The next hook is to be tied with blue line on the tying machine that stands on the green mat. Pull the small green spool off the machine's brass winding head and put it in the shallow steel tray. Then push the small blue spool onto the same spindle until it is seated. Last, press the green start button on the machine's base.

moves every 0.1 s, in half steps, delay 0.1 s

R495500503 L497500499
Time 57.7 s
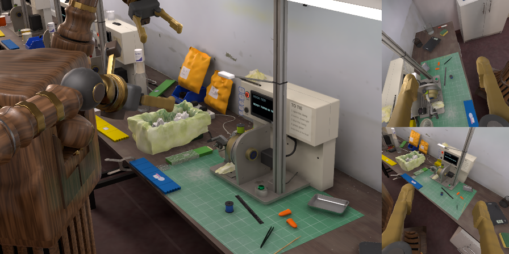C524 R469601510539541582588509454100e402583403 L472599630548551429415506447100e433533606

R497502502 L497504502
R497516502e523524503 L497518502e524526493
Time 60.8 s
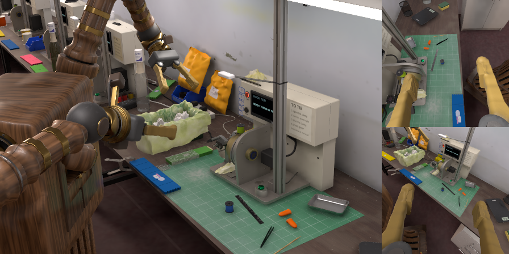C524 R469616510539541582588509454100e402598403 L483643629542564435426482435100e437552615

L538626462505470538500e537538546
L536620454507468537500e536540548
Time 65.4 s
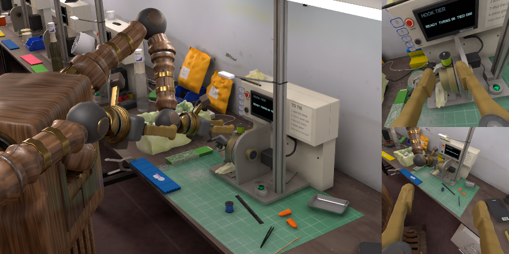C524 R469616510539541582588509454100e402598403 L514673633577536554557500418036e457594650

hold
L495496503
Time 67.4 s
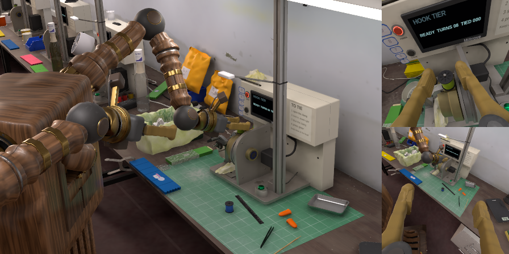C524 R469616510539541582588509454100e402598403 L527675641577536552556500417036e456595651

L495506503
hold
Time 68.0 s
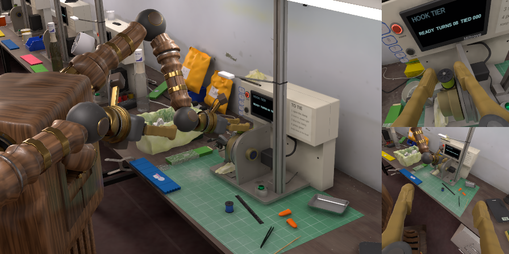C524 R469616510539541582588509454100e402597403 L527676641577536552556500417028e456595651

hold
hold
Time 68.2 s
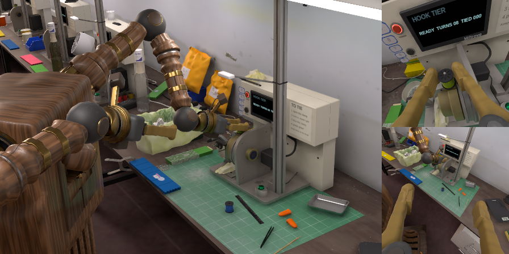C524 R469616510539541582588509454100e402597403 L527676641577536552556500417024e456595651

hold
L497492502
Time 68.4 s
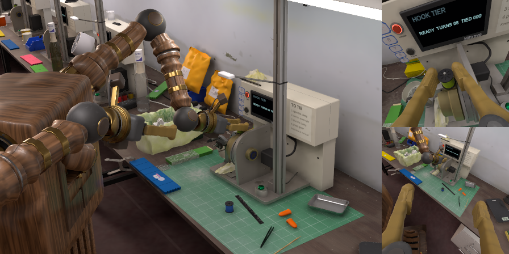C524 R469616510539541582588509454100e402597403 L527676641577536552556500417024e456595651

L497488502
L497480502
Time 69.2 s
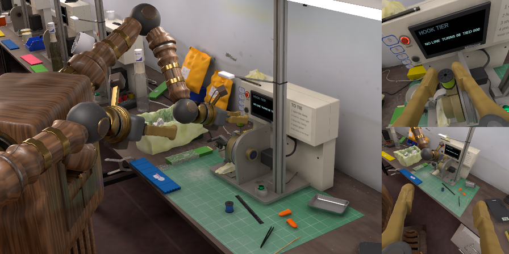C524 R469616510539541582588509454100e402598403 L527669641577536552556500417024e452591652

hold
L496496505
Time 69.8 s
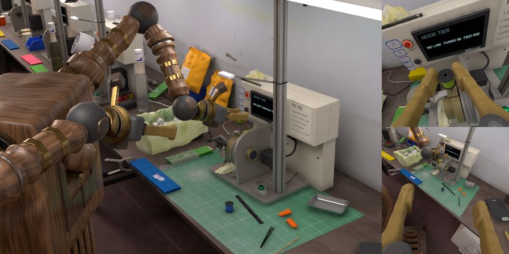C524 R469616510539541582588509454100e402598403 L527668641577536552556500417024e451590652

L451504450500508500500e534502471
L453512425500516500500e549508461
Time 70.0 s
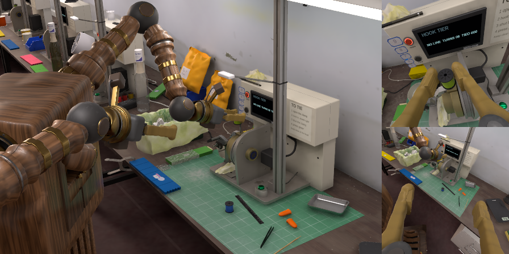C524 R469616510539541582588509454100e402598403 L524668639577536552556500417024e451590652

L474524405502522499500e572520444
L502536393502522499500e589532427
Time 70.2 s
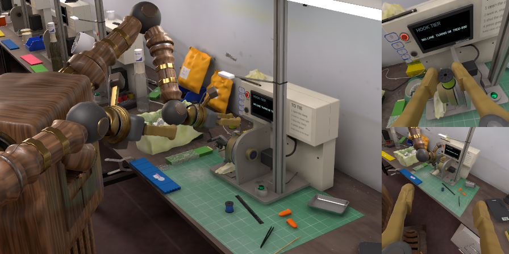C524 R469616510539541582588509454100e402597403 L520669631580536548551500414024e453589650

L529546392499520498500e598542410
L545550397500518500500
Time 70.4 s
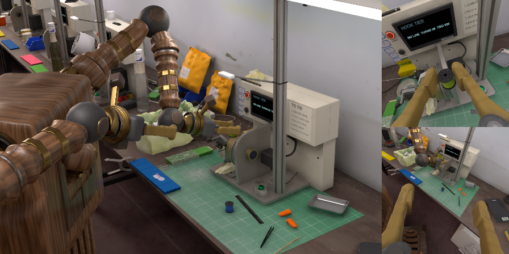C524 R469616510539541582588509454100e402598403 L521672622583535543546501411024e460591645

L558552403500514500500
L567554412498512501500
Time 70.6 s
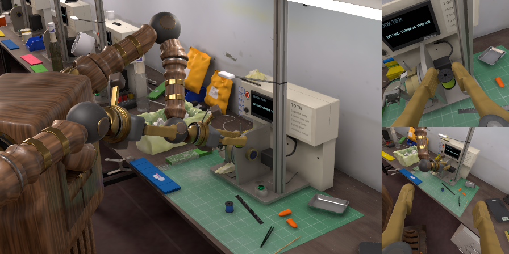C524 R469616510539541582588509454100e402597403 L525677613585535539541501409024e467595638

L577558420498512501500
L582560429498512501500
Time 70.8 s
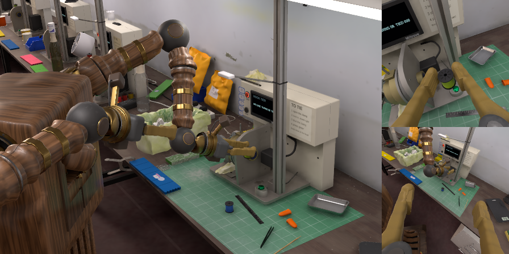C524 R469616510539541582588509454100e402597403 L531682605586535537539501408024e473599631

L588560441500512500500
L593560450500512500500e538564428
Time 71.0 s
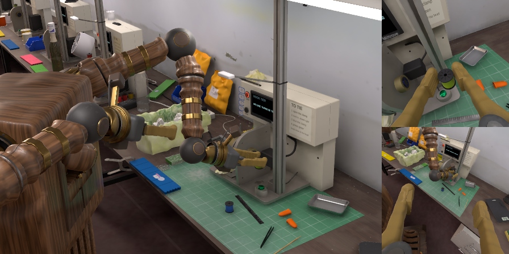C524 R469616510539541582588509454100e402597403 L539687599587535534536501407024e478603624

L599560460500514500500e532568434
L601560468498516501500e525570442
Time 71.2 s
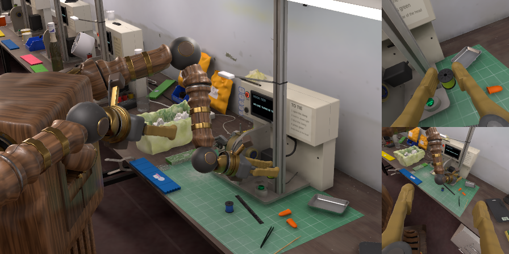C524 R469616510539541582588509454100e402597403 L547693595588535531533501405024e481608619

L598556479498518501500e519574452
L593552489500520500500e514574460
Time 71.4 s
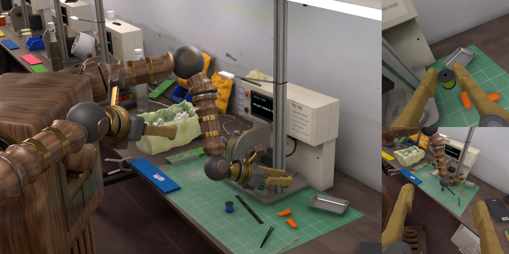C524 R469616510539541582588509454100e402597403 L556699592590535527528500404024e483613614

L574540497500518500500
L554526502500516500500
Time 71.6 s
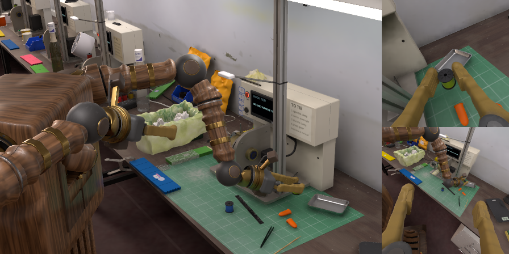C524 R469616510539541582588509454100e402598403 L564704590591536522523500403024e484619612

L530512504
hold
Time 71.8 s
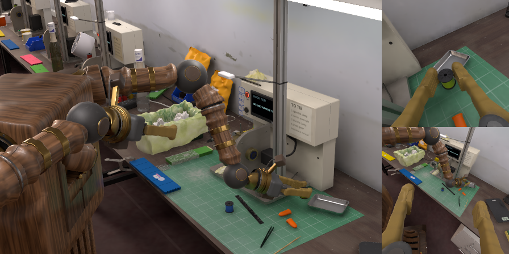C524 R469616510539541582588509454100e402598403 L569706590592536517519500402024e485622611

hold
hold
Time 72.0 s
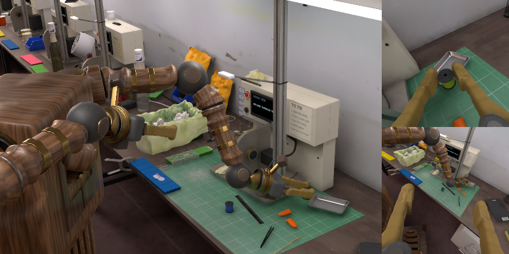C524 R469616510539541582588509454100e402598403 L570707590592536516518500402024e485623611

hold
hold
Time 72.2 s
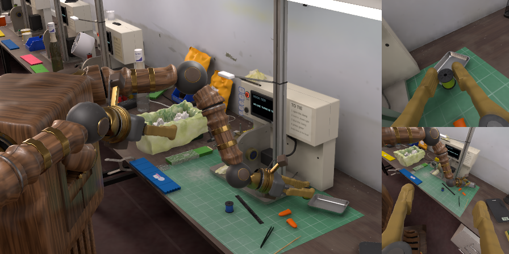C524 R469616510539541582588509454100e402598403 L570707590592536516518500402024e485623611

L518500504
L541506507502500499500
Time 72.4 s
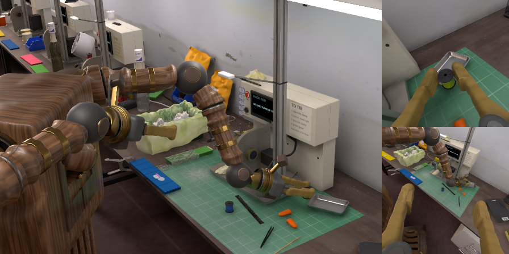C524 R469616510539541582588509454100e402598403 L570707590592536516518500402024e485623611

L568516510
L577522514503500501500
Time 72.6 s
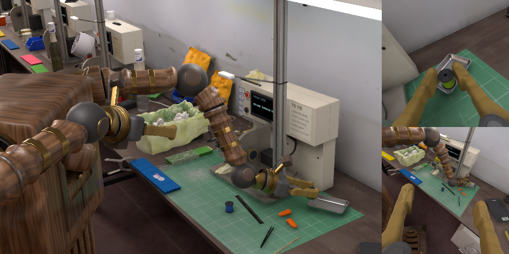C524 R469616510539541582588509454100e402598403 L574708591592535517518500402024e485625610

L561532511
L539538508
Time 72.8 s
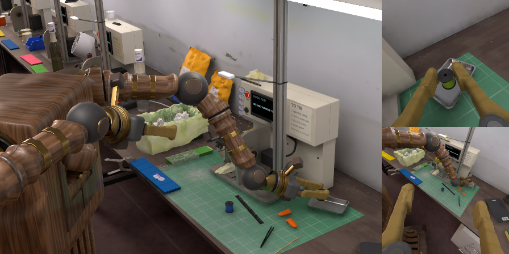C524 R469616510539541582588509454100e402598403 L582710592592536517518501402024e485630607

L514536504
L499528503
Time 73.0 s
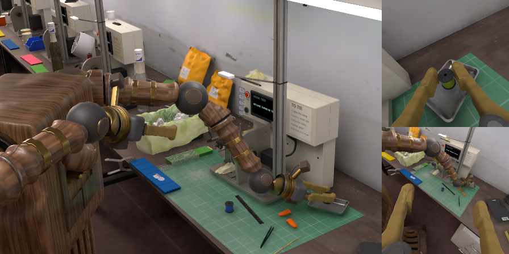C524 R469616510539541582588509454100e402598403 L586714593592536517518501402024e485635604

L493514504
L492504502500500500510
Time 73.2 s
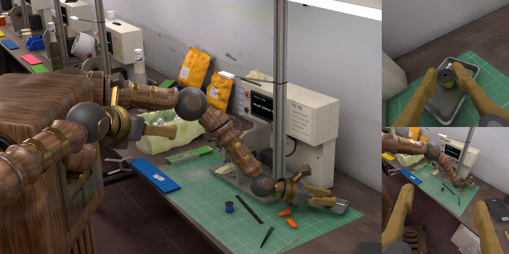C524 R469616510539541582588509454100e402598403 L586717593592536517518501402024e484639602

L492498502
hold
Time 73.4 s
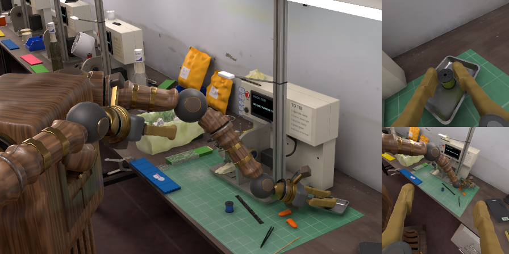C524 R469616510539541582588509454100e402598403 L586717593592536517518501402031e484640602

hold
hold
hold
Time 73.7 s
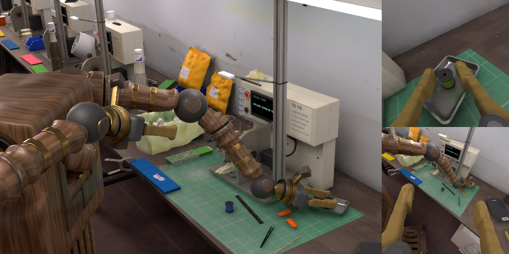C524 R469616510539541582588509454100e402598403 L586717593592536517518501402034e484641602

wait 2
L494496501
hold
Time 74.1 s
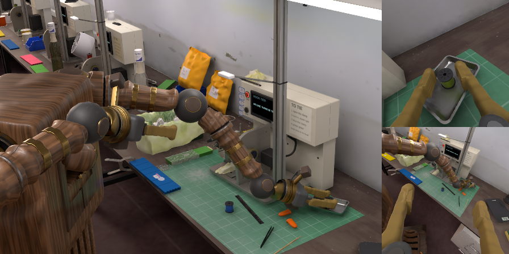C524 R469616510539541582588509454100e402598403 L586717593592536517518501402034e484640602

L494496501
hold
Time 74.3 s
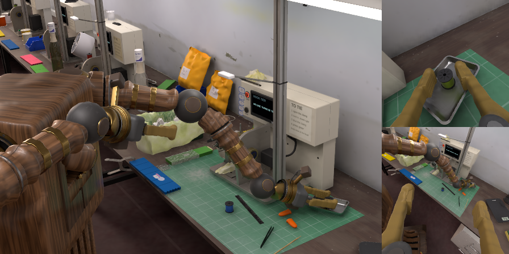C524 R469616510539541582588509454100e402598403 L586717592592536517518501402034e484641602

hold
L488476502
L479456500
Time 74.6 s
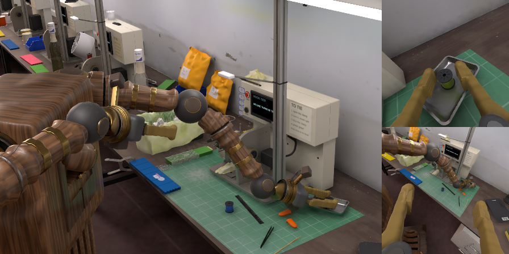C524 R469616510539541582588509454100e402598403 L586717592592536517518501402034e484641602

L456438500
L426438498500500500504e507434524
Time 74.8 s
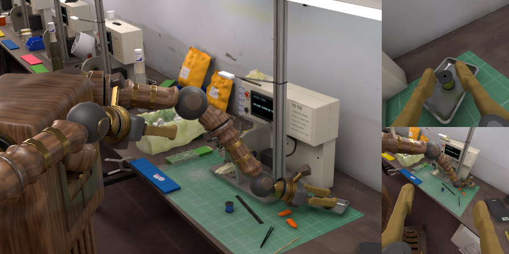C524 R469616510539541582588509454100e402598403 L585714592592536517517501402034e485637603

L397446496
L376460496500500500506
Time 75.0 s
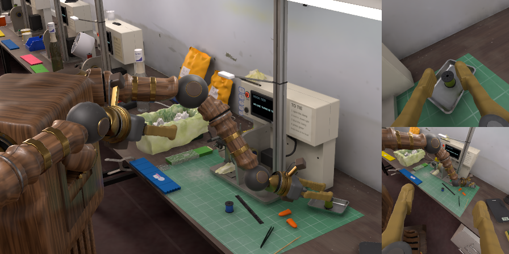C524 R469616510539541582588509454100e402598403 L580709592592536517517501402035e485629607

L364474499
L359484499502500499503
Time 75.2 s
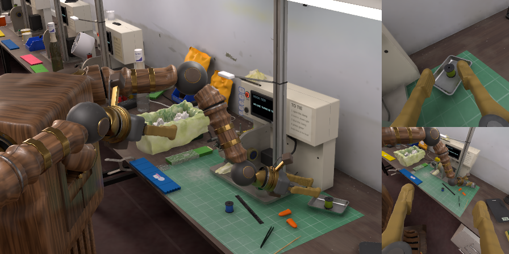C524 R469616510539541582588509454100e402598403 L570705591592536516517500401041e484622611

L358494500e495492519
L358500500500500500503e497498511
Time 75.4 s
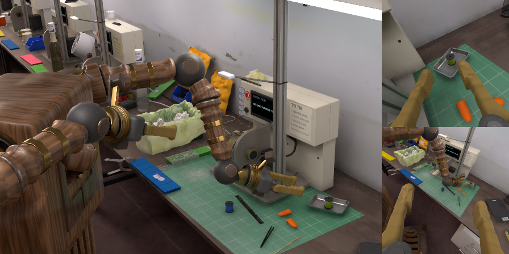C524 R469616510539541582588509454100e402598403 L559704591592536516517501401044e483618616

L357506503e499512503
L358510504
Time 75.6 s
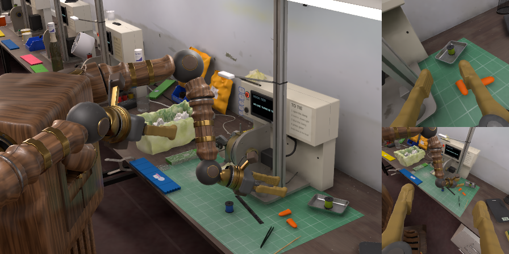C524 R469616510539541582588509454100e402598403 L546703591592536516517501401048e482617618

L359516506
L359520506
